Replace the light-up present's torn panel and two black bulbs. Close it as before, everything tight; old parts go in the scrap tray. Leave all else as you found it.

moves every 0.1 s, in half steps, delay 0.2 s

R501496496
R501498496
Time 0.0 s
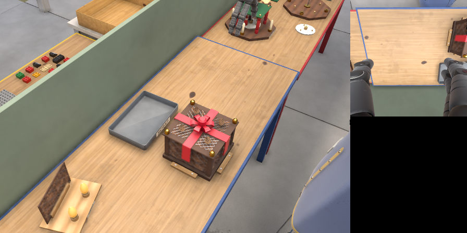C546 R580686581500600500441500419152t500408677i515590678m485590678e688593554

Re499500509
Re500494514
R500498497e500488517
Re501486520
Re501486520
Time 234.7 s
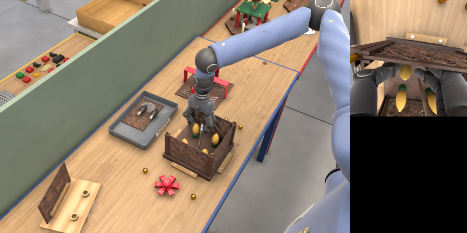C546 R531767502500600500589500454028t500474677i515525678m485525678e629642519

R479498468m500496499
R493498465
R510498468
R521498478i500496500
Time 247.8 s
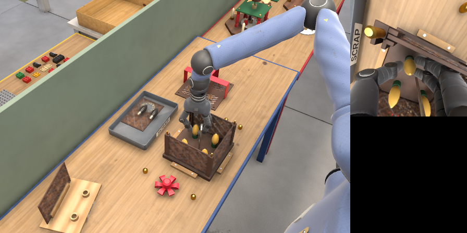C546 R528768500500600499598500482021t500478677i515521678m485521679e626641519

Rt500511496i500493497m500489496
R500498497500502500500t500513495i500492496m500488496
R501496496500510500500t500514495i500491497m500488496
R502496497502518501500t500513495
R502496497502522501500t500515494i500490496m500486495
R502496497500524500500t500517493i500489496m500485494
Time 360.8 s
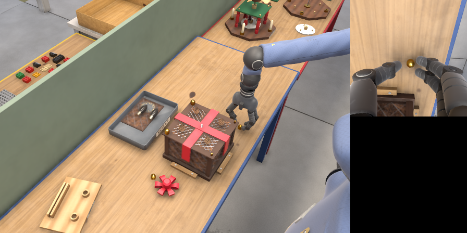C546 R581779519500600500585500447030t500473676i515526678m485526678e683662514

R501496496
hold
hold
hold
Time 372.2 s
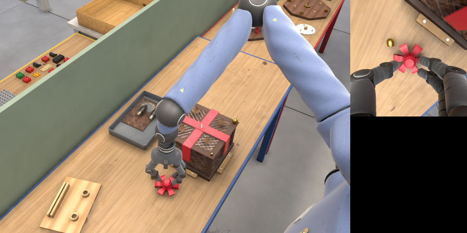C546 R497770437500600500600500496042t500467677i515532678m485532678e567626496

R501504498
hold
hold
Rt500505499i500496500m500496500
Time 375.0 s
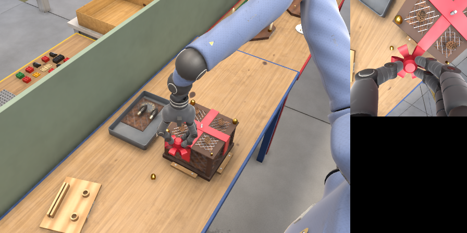C546 R510726453499600500600501506023t500477676i515523678m485523678e606601498

R561496580501486498500e584516523
R561498577501488498500e581518520
R557508572501488498500e574524520
R549520562503490500500e558528519
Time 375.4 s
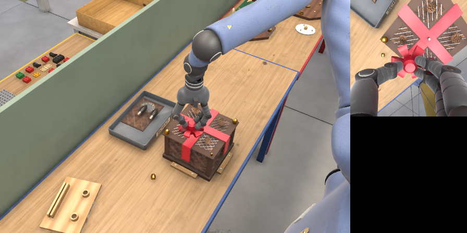C546 R523723471499600499599501516023t500477676i515523678m485523678e625604503

R532528542503492500500
R515530518
R503520502
R500506497
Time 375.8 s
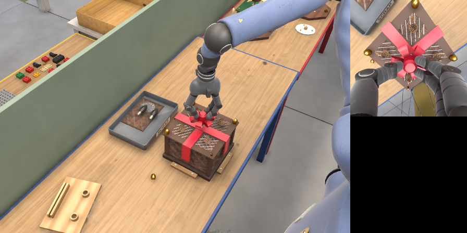C546 R531727482499600500597501522023t500477676i515523678m485523678e633608505

hold
hold
hold
R500502497
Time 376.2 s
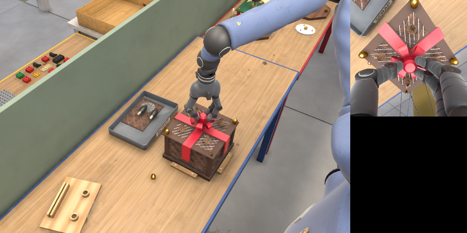C546 R532730483500600500597500523023t500477676i515523678m485523678e633609506

R500506497
R500508497
R500508497e502526514
R500508497e503534520
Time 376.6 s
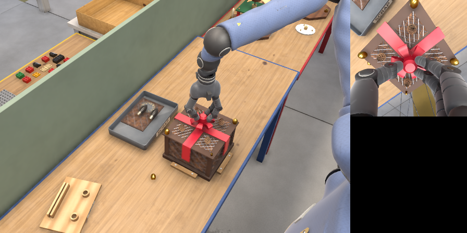C546 R532731483500600500597500523023t500477676i515523678m485523678e632610506

R501510498e505532518
R501510498e501522513
R501508496
R500496497
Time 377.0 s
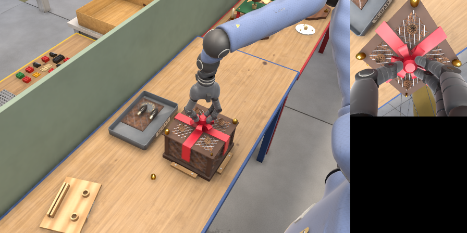C546 R532733483500600500597500523023t500477676i515523678m485523678e632614509

hold
hold
hold
hold
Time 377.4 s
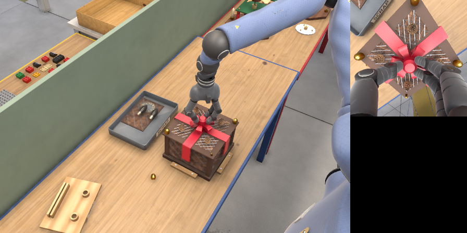C546 R532734483500600500597500523023t500477676i515522677m485522678e632615509

hold
R501496498500530500500
R501496498500558500500
R501496498500570500500e505510503
R500496500500572500500
R498496499500572500500
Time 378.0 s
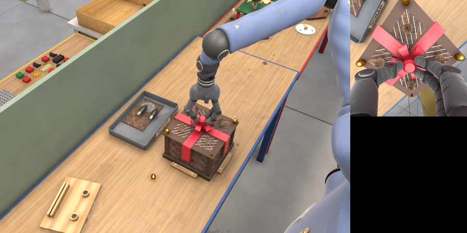C546 R532734483500600500600500502023t500477676i515522677m485522678e632617510

R498496499500566500500e501512506
R500496497500542500500
hold
R500496497502502501500
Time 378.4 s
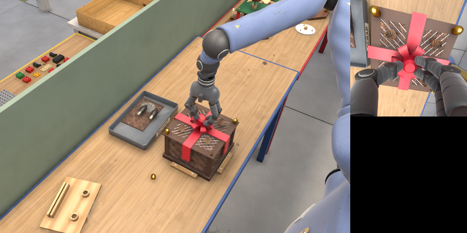C546 R532734483500600500586500449023t500477676i515522677m485522678e632618511

hold
hold
Rt500510497i500492498m500492498
Rt500504499i500497499m500497499
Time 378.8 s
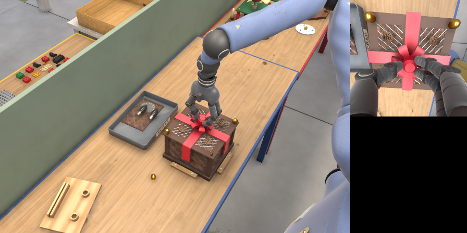C546 R532734483500600500585500447024t500476676i515523678m485523678e633618511

Rt500499500i500501500m500501500
Rt500498500i500502500m500502500
Rt500497500i500503500m500503500
Rt500496500i500504500m500504500
Rt500488500i500512500m500512500
Rt500481500i500519500m500519500
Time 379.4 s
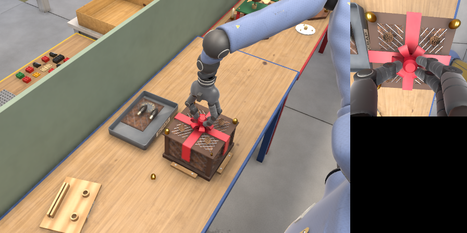C546 R532734484499600500585501447030t500474676i515526678m485526678e633618511

Rt500475500i500524500m500524500
Rt500478500i500522500m500522500
hold
Rt500493500
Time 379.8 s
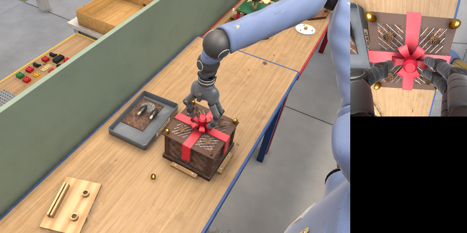C546 R532734484499600500585501447074t500451677i515547678m485547678e633618511

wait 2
R500496497
R500492497
R501490496
R505492496
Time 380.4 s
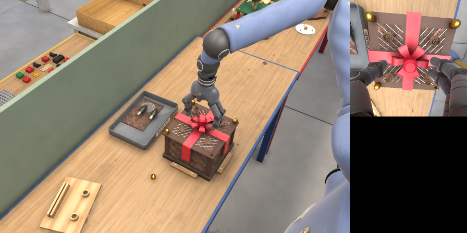C546 R532734484499600500585501447094t500441677i515558678m485557678e633618511

R511494498
R524496500
R539498500
R556498500
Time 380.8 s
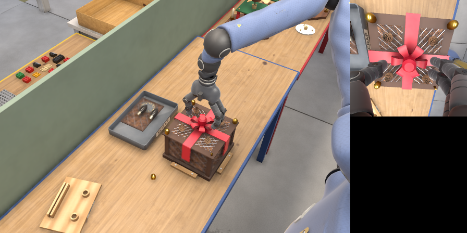C546 R533733484499600500585501447094t500441677i515558678m485557678e634618511

R566498500e567518503
R560496501
R549496500
R531498498
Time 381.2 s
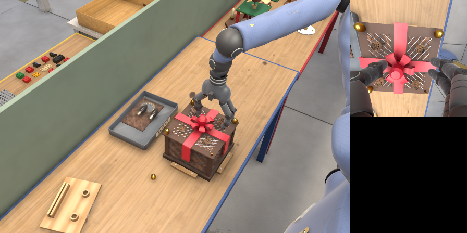C546 R544733484499600500585501447094t500441677i515558678m485557678e646621511

R514498498
R504498498
hold
hold
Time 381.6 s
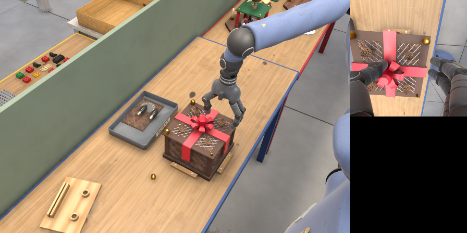C546 R551733485499600500585501447094t500441677i515558678m485558678e653623512

hold
R502510497
R503524495
R503528495
R503520495
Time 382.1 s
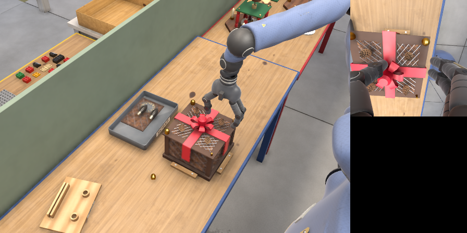C546 R551735485500600500585500447094t500441677i515558678m485558678e653625512

R515512486e507510500
R525502471e521504498
R527496448500500500500
R519498428
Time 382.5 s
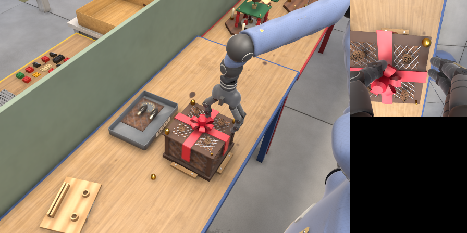C546 R552739484500600500585500447095t500440677i515558678m485558678e653626513

R493498419
R467496425t500502500e432476496
R443498445e420472495
R429498469e420480495
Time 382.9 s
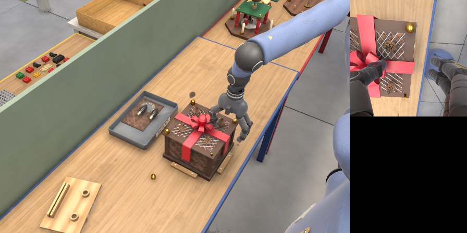C546 R556739471499600501585501447096t500439677i515558678m485558678e650624512

R425498499e433492497
R428498525e450502499
R444496551t500498500e480508503
R467496567e505514506
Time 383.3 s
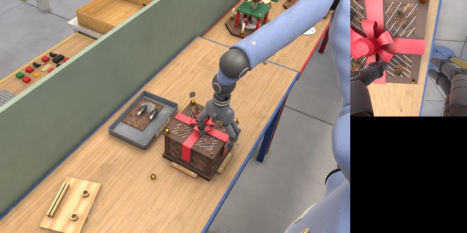C546 R540739465500600500585500447092t500443677i515558678m485558678e630618510

R497498574t500497500e533518509
R522498572
R548496556t500498500
R568496538
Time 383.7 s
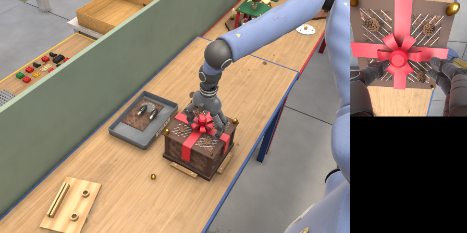C546 R534739478500600499585499447094t500441677i515558678m485558678e631619511

R577496508e582522502
R574496479e570516498
R562498451e548512497
R545498433e521508498
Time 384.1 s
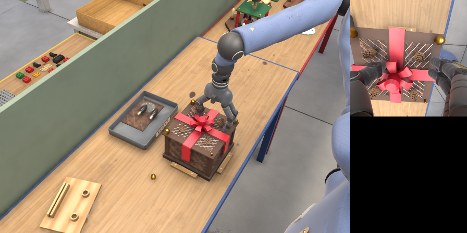C546 R547739486499600500585500447096t500439677i515558678m485558678e648624513

R515496423t500502500e487492498
R488496420e455480498
R459498430t500502499e431474498
R439498447e417476496
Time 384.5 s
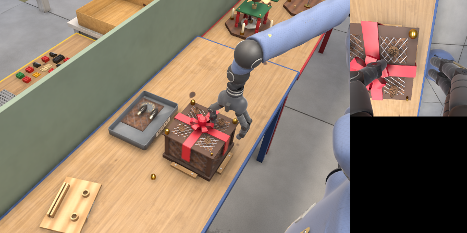C546 R556739472499600501585501447096t500439677i515558678m485558678e650622512

R425498474t500501500
R423496502
R433498533t500499500
R449498555t500498500e483508503
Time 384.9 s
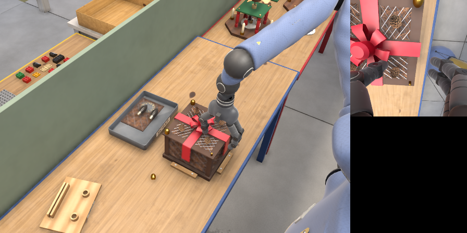C546 R543739464500600501585500447093t500442676i515558678m485558678e631617510

R475498570t500497500e511510505
R502496577t500497500e537514507
R532496569t500497500
R554498555
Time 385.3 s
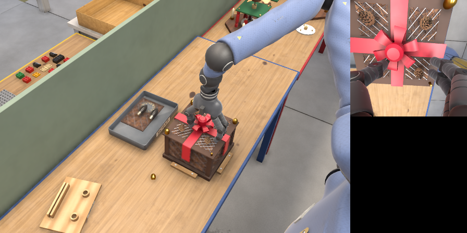C546 R534739474500600500585499447093t500442676i515558678m485558678e629618511

R570496530
R577496503
R572498470e563516498
R560498447t500502501e542506496
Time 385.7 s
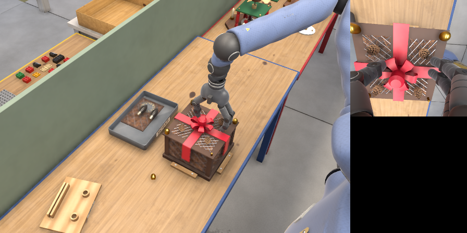C546 R545739487499600499585500447097t500438676i515558678m485558678e649624513

R536496428e512498496
R510496419t500503501e482490497
R479496422t500503500e448478497
R456498434e426476497
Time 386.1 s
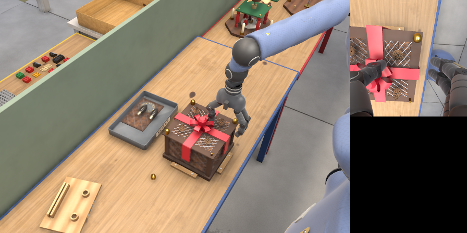C546 R556739478499600500585501447097t500439677i515558678m485558678e654624512

R435498454e416478497
R426498480e422486496
R424496510t500499500e441496497
R433498539t500498500e463506501
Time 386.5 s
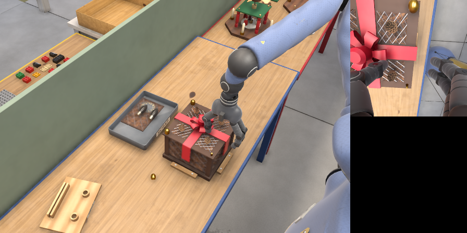C546 R546739464500600501585500447093t500442677i515558678m485558678e634617510

R456498559e494512505
R478498570
R501498562t500497500
R513494544t500497499
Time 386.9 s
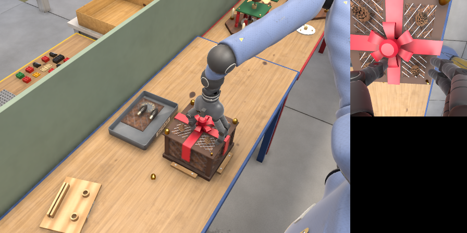C546 R534739471500600500585499447093t500442677i515558678m485558678e629617510

R511474520
R502456504
R498464496t500501500
hold
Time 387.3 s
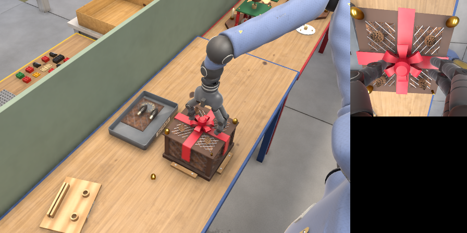C546 R535738481500600499585500447096t500439676i515558678m485558678e635619511

R500496497
hold
Rt500504500i500496500m500496500e500496497
R501498496500496500500t500512500i500488500m500488500
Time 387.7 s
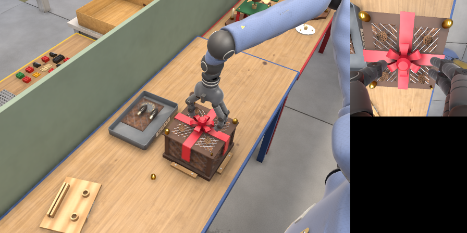C546 R535733481500600500585500447095t500440676i515558678m485558678e635617510

R500496497500488500500i500488500
R498496499500480500500t500511500i500488500m500488500
R496498499500470500500t500511500i500488500m500488500
R496498499500462500500t500511500i500488500m500488500
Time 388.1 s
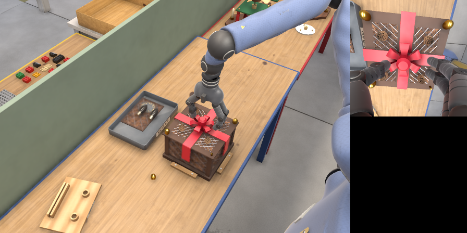C546 R535733481500600500588500452074t500451676i515547678m485547678e635616510

R496498499500456500500t500511500i500488500m500488500
R496498499500452500500t500501500i500498500m500498500e492496497
R494500498502450501500t500506499i500495499m500495499
R493500500502450501500t500505500i500497500m500497500
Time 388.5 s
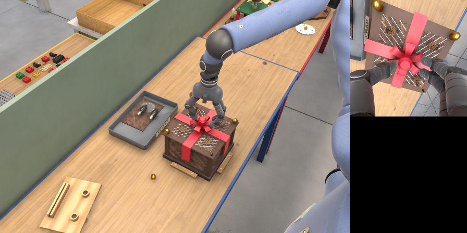C546 R534733482500600500597500475050t500462676i515535678m485535678e634616510

R494502501500452500500t500504500
R496502499500460500500i500498500m500498500e496498499
R496502499500466500500t500507498i500493498m500493498
R497500498500476500500t500502500i500498500m500498500
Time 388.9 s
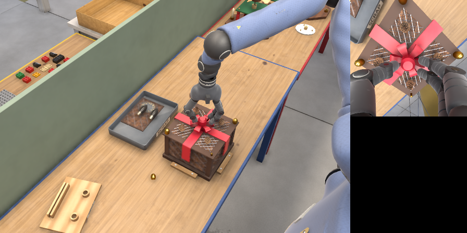C546 R533734483500600500599500511041t500468676i515531678m485531678e632615509

R500498497500486500500t500500501i500501501m500501501
R500498497502492501500m500503501
Ri500502500m500502500
R500498497500500500500
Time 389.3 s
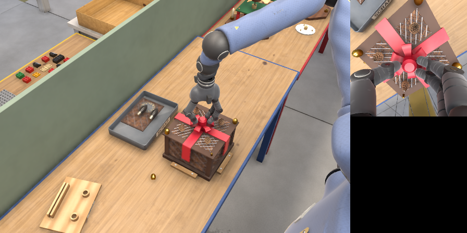C546 R532735483501600500595500530035t500470676i515528678m485528678e631614509

hold
Rt500504500i500496500m500496500
R502496497t500505500i500495500m500495500
Rt500505500m500495500
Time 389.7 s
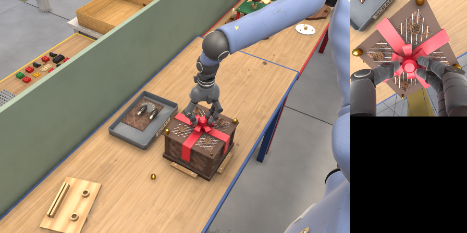C546 R532735483500600500595500531038t500469677i515530678m485530678e631614509

Rt500505500i500495500m500495500
Rt500501500i500495500m500495500
Ri500495500m500495500
Rt500499500i500501500m500495500
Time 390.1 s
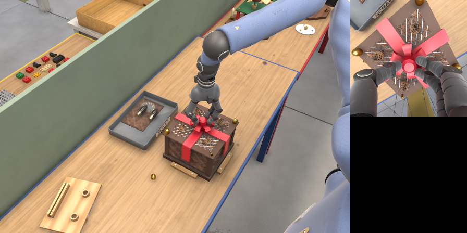C546 R532735483500600500595500531027t500474677i515524678m485523678e631614509

Rt500511497i500493498m500494498
Rt500522492i500486495m500487495
Rt500523491i500484494m500486494
R500498497500504500500t500520492i500486495m500487495
R500496497500528500500t500521491i500484494m500485494
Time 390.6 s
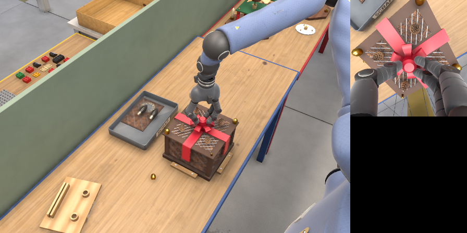C546 R532735483500600500595500531023t500476677i515521678m485520678e631614509

R501496498500554500500t500523491i500483494m500484494e505508503
R501496498500566500500t500523490m500483493
R501496498500568500500t500525489i500482493m500482493
R501496498500568500500t500526488i500480492m500481492e505512506
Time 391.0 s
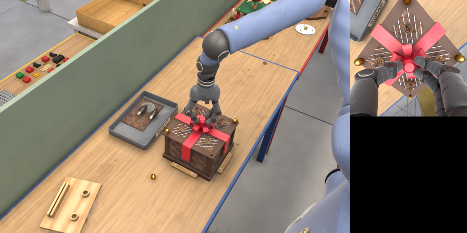C546 R532735483500600500600500500022t500476676i515521678m485520678e632615509

R501496498501568498500
R501496498501566498500
R501496498500566500500
R501496498502556501500e507510505
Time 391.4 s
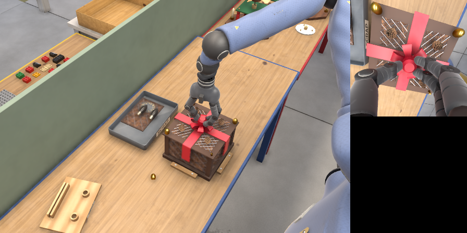C546 R532735483501600500588499452022t500476676i515521678m485520678e632617510

R501496498502544501500
R501496498500540500500
R501496498500538500500
R501496498501538498500e502502501
